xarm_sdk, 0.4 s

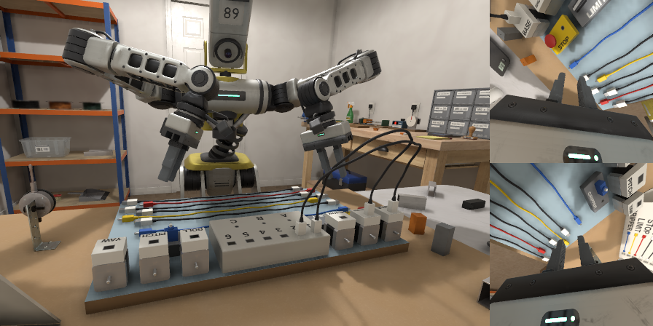R 456 -193 134, 14 -38 -92, 92 -30 26, 25. L 450 214 123, 17 29 -94, -76 -57 -32, 25. Base. Camera 1002 -168 285, -94 25 -22, 25 97 3
right.set_servo_cartesian([455.8, -193.2, 134.5, 163.9, 17.6, 66.9])
right.set_gripper_position(191)
left.set_servo_cartesian([450.0, 214.3, 123.0, -161.3, 7.1, -50.8])
left.set_gripper_position(191)
base.move(0.0, 0.0, 0.0)

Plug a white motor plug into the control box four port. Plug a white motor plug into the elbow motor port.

right.set_servo_cartesian([448.6, -216.9, 121.4, 168.2, 27.4, 76.1])
left.set_servo_cartesian([429.0, 222.3, 117.9, -165.2, 20.9, -61.7])
